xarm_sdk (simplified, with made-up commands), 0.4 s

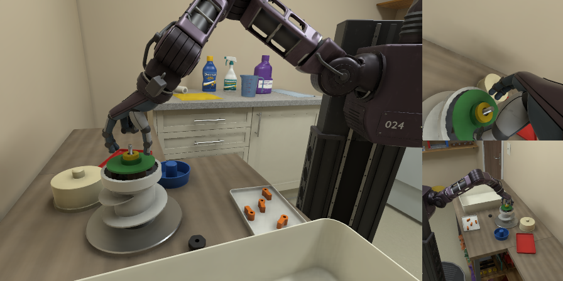R 314 -586 973, 0 0 -100, 1 -100 0, 56, tips 13 4 105, 20 73 105, 5 74 105, -8 34 56, -18 33 50. Base. Camera 680 -360 1139, -93 -16 -34, -18 98 4
arm.set_servo_cartesian([314.2, -585.5, 973.5, -180.0, 0.3, 0.5])
arm.set_gripper_position(595)
arm.move_thumb(12.7, 4.5, 104.6)
arm.move_index(20.3, 73.2, 105.3)
arm.move_middle(5.2, 73.8, 105.2)
arm.move_ring(-8.0, 34.0, 55.8)
arm.move_little(-17.9, 32.9, 50.1)
base.move(0.0, 0.0, 0.0)

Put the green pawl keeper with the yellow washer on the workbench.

arm.set_servo_cartesian([313.8, -584.5, 958.6, -180.0, 0.2, 0.5])
arm.set_gripper_position(600)
arm.move_thumb(12.8, 4.0, 104.5)
arm.move_index(20.3, 73.3, 105.3)
arm.move_middle(5.2, 73.9, 105.2)
arm.move_ring(-8.0, 34.0, 56.0)
arm.move_little(-17.7, 32.9, 50.2)
base.move(0.0, -0.1, 0.0)
